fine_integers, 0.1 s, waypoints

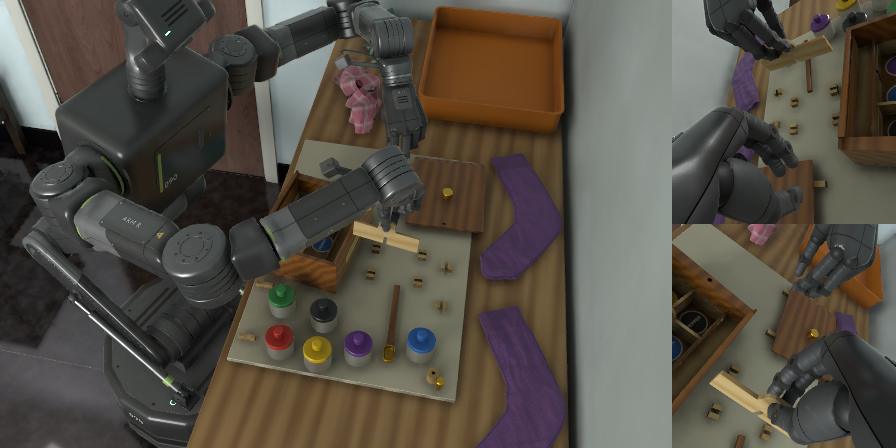R 516 86 171, 2 -8 -100, -25 97 -8, 0, tips 15 39 124, 23 54 125, 5 53 125, -10 41 59, -21 40 54. L 431 264 162, 0 0 -100, -71 70 0, 16, tips 15 -32 124, 24 -63 125, 6 -62 125, -10 -40 66, -21 -39 59. Camera 867 -646 1074, -35 56 -75, 85 53 0
51605,8559,17076,-3900,31065,-1270,0,1523,3893,12402,2342,5393,12501,532,5320,12529,-998,4059,5948,-2136,3967,5351,43111,26375,16242,-12065,28984,-34,1581,1499,-3161,12437,2380,-6251,12518,623,-6233,12546,-988,-4021,6579,-2105,-3904,5937

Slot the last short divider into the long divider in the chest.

40121,6618,16414,-1066,31166,-3506,0,1724,5648,11730,2174,4578,12157,508,4361,12047,-996,4232,5594,-2125,4048,5221,43065,26370,16167,-11977,29014,-8,1579,1508,-3213,12446,2379,-6309,12519,626,-6240,12544,-999,-4021,6513,-2070,-3902,5939
